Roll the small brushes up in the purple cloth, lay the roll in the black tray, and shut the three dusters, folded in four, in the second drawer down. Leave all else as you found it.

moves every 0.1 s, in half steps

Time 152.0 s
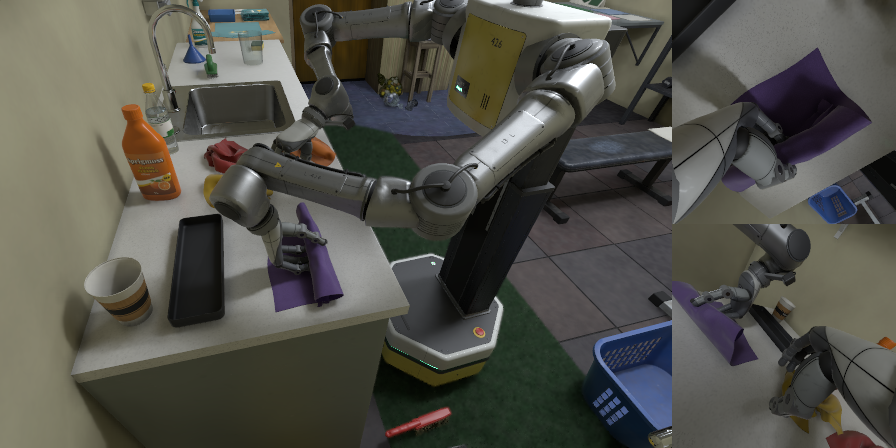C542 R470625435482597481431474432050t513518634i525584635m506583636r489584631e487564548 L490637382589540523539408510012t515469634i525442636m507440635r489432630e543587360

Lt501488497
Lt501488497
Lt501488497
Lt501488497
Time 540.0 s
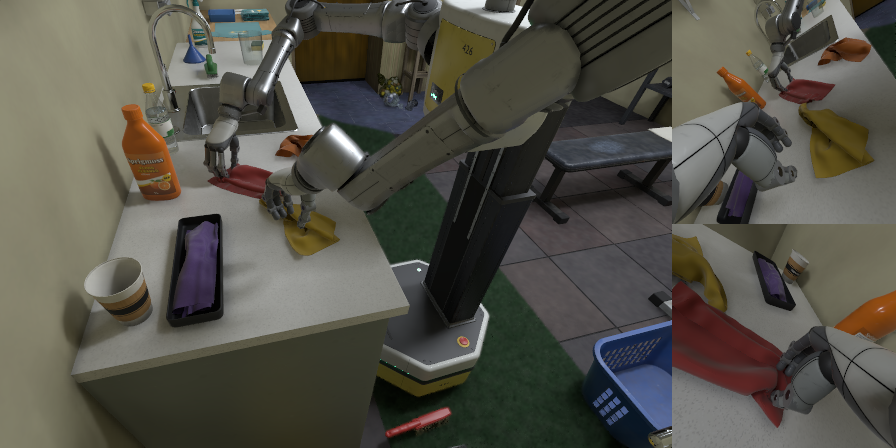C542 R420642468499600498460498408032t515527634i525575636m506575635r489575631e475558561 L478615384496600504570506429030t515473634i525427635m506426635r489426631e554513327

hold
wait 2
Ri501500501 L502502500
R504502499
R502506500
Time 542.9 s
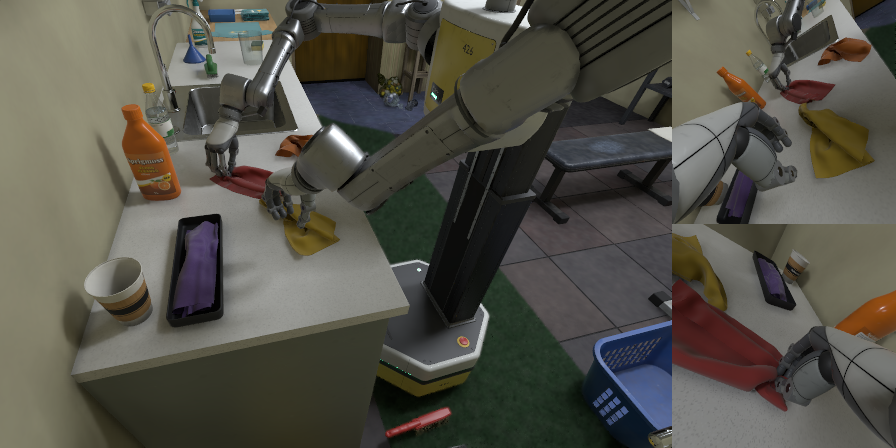C542 R420643468499600497460497408001t518547631i524563634m506564634r489563631e475559560 L478615385496600504570506429030t515473634i525427635m506426635r489426631e554513327

R504510503t500506498i500494498m500497499r500498500
Rt500506498r500498500
Rt500506498i500494499
R504508503t500506498
Rt500506498
Rt500507498m500498500r500499500
Rt500507498i499494498
Rt500508497m500497499r500499500
Rt500508497i499493498r500499500
R504500501t500508497m500497499
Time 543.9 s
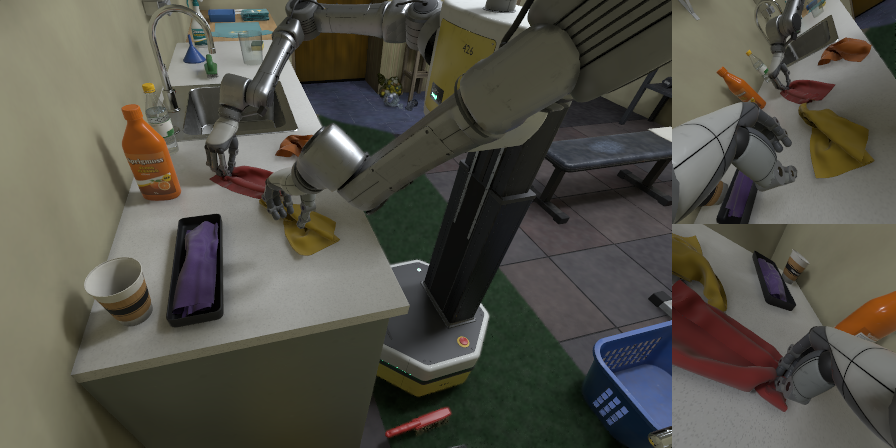C542 R420643467499600497460497408000t518547631i524562634m506562634r489560631e475559560 L478615385496600504570506429030t515473634i525427635m506426635r489426631e554513327

R506496501503500505500t500508497
R510490502506500509500t500508497r500499500
R516478501509500514500t500508497
R521468498509500516500t500508497m500498500
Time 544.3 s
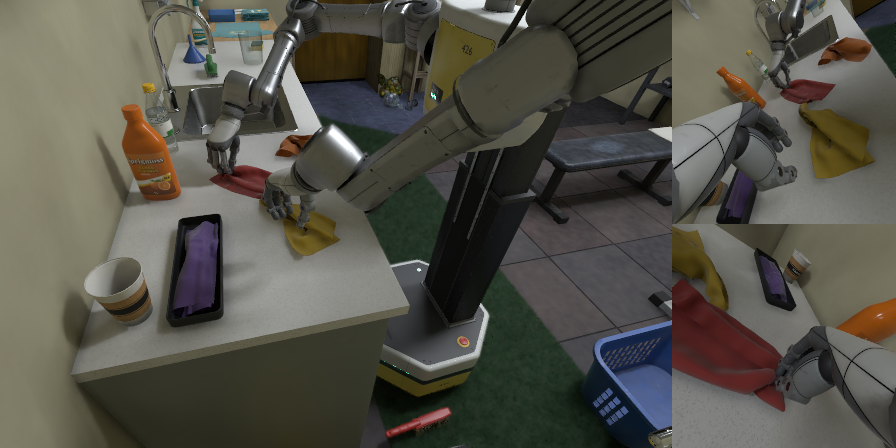C542 R422640468493600502460499408000t518547631i524561634m506560634r489559631e475559562 L478615385496600504570506429030t515473634i525427635m506426635r489426631e554513327

R524466494509500518500t500508497
R524468492510500520500t500508497i499493498
R524470490510498520500t500508497m500498499r500499500
R525472488508498520500t500509497
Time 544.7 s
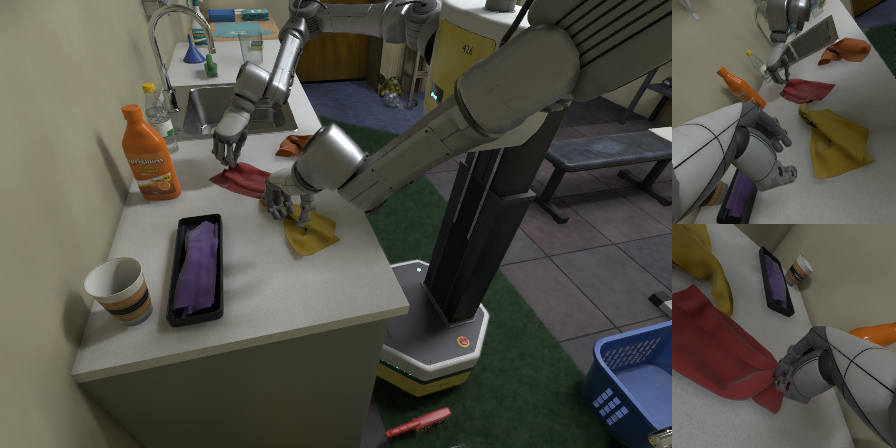C542 R425633467479597509460499408000t518547632i524561635m506560634r489559631e477560565 L478615385496600504570506429030t515473634i525427635m506426635r489426631e554513327

R527474489508500520500t500509497
R529474489508500520500t500509496m500498499
R529474489508500520500t500509496i499492497m500497499r500499500
R529476489509500518500t500509496
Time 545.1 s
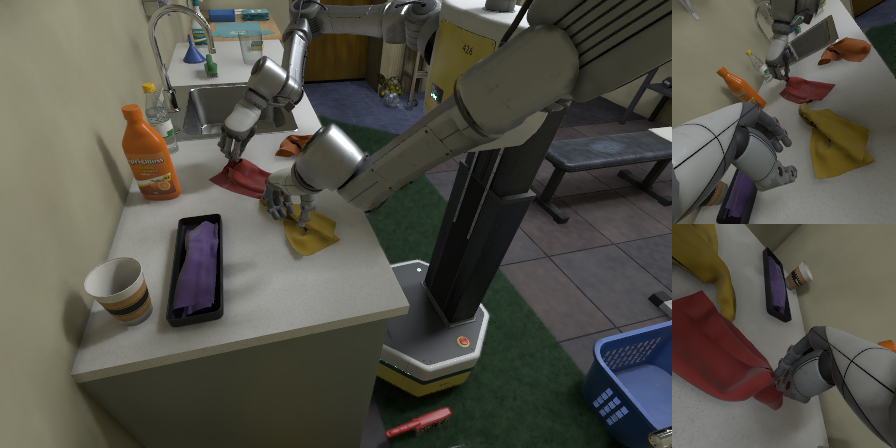C542 R430627465465593514460499408000t518548632i524561635m507560634r489558631e477561565 L478615385496600504570506429030t515473634i525427635m506426635r489426631e554513327

R529482489509500518500t500509496
R527486489508498520500t500509497
R529490489510498520500t500509497
R529490487510500520500t500509497e488504477
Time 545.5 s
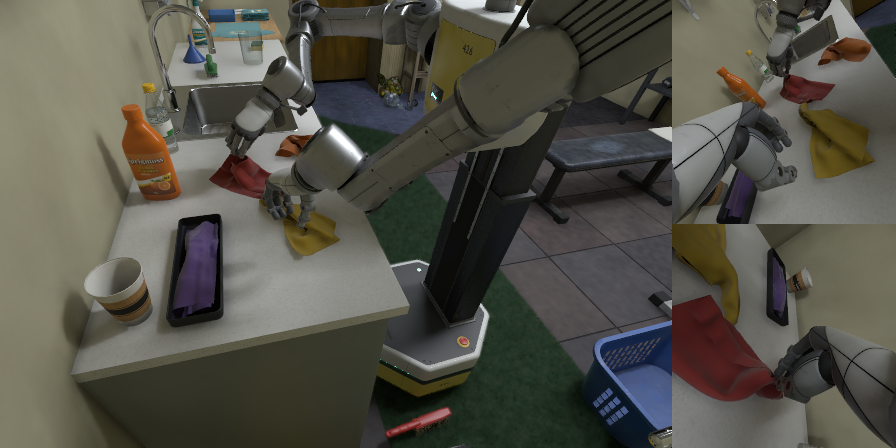C542 R435623462452586519461499408000t518548632i524561635m507560634r489557631e476563563 L478615385496600504570506429030t515473634i525427635m506426635r489426631e554513327

R531492488508500520500t500509496e487500473
R529492489508500520500t500509496e488504475
R529492489508500520500t500509496
R529494489509500518500t500509496
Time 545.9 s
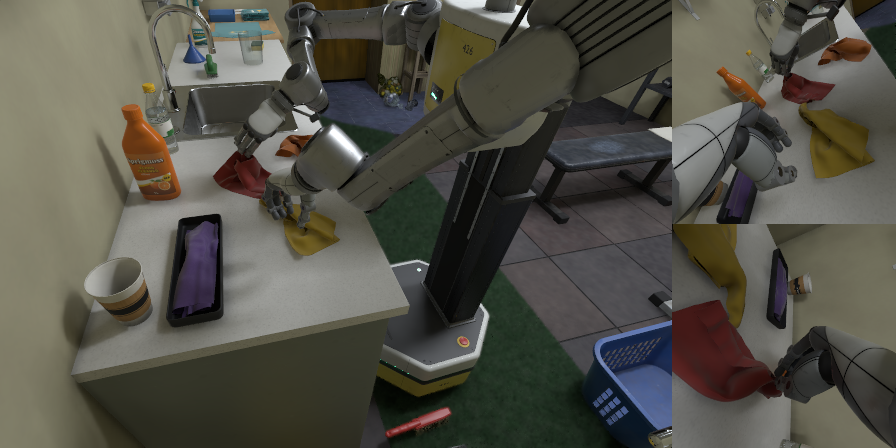C542 R440620460441577524461499408000t518548632i525561635m507560634r489557631e474565558 L478615385496600504570506429030t515473634i525426635m506426635r489426631e554513327

R522494492508500514500t500509497
R515496495506500509500t500509497
R509500498t500509497
R504502499502500502500t500509496
